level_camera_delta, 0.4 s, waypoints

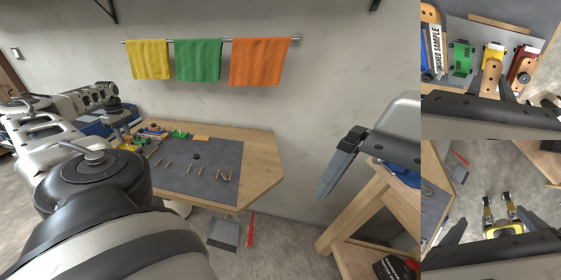R 181 148 68, 0 100 0, 56 0 -83, 110. L -393 333 551, 0 100 0, -27 0 -96, 33. Base. Head 56 32. Camera 430, 0 54 84, 100 0 0

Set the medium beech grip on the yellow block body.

R500500500 L499510500500499500467 B500500500 E499501
